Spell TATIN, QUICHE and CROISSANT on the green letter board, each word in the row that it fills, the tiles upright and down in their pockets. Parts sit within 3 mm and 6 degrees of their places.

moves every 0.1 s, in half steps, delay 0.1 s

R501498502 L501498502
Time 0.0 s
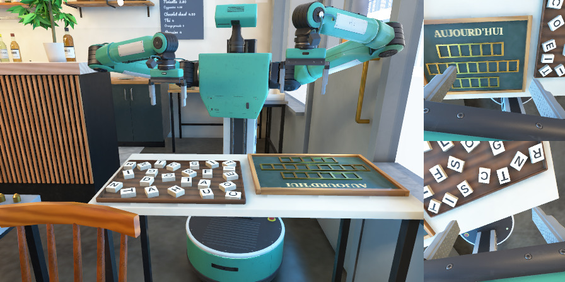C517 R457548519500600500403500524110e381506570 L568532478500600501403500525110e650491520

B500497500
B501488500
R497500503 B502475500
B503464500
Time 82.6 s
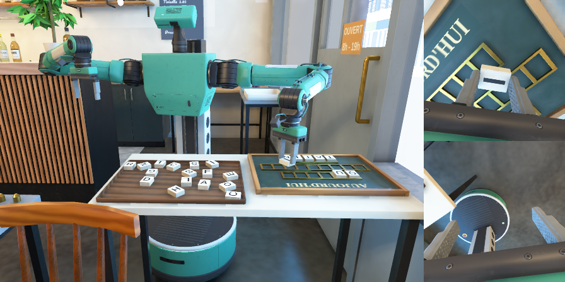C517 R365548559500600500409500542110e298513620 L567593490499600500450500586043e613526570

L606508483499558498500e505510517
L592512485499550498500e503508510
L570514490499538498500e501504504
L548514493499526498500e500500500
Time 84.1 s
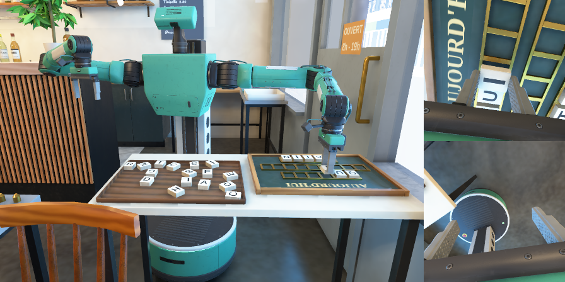C517 R365548559500600500409500542110e299514620 L597598484500600500504500600043e615528575

hold
hold
L501502504
L501508504
L501514504
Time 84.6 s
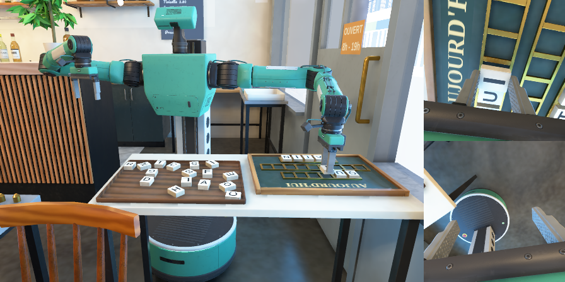C517 R365548559500600500409500542110e299514620 L597599484500600500504500600043e615528575

L499516503
L499514503
L499510503
hold
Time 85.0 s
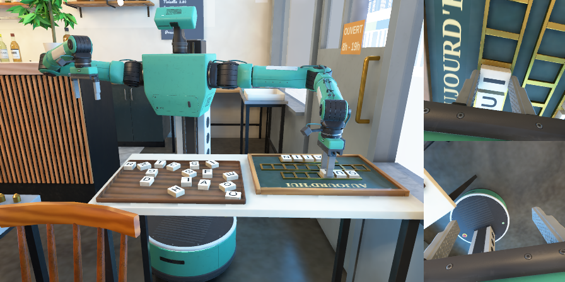C517 R365548559500600500409500542110e299514620 L597602484500600500504500600043e615528574

hold
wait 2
L501500502500500500510
L501500502500500500508
hold
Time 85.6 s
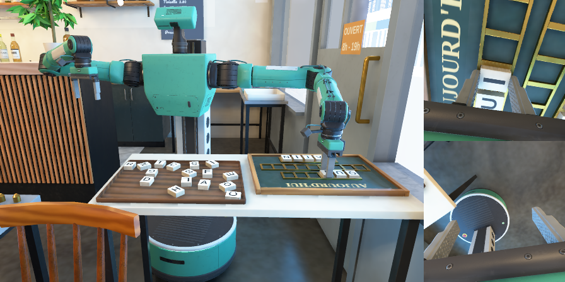C517 R365548559500600500409500542110e299514620 L597603485500600500504500600053e615528574

hold
L498488501
L499474503
L493466504500496500500
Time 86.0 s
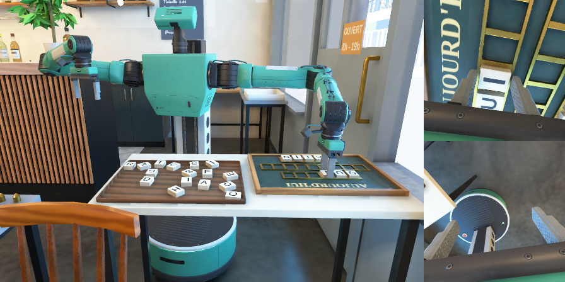C517 R365548559500600500409500542110e299514620 L597603484500600500504500600051e615528574

L482468504500492500500
L464476507500482500500
L440480511500468500500
L417484516500454500500
